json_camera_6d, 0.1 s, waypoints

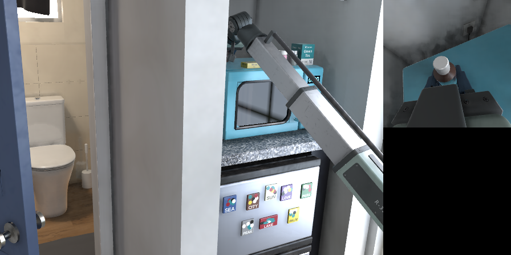R 125 -288 1564, -18 30 94, 98 -3 19, 41. Camera 1592, 2 -96 -27
{"arm": {"position": [0.125, -0.288, 1.564], "rotation": [-0.085, -0.953, 0.291, 0.981, -0.029, 0.193], "gripper": 0.041}}

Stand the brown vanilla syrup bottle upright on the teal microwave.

{"arm": {"position": [0.125, -0.288, 1.564], "rotation": [-0.086, -0.953, 0.291, 0.981, -0.029, 0.194], "gripper": 0.057}}
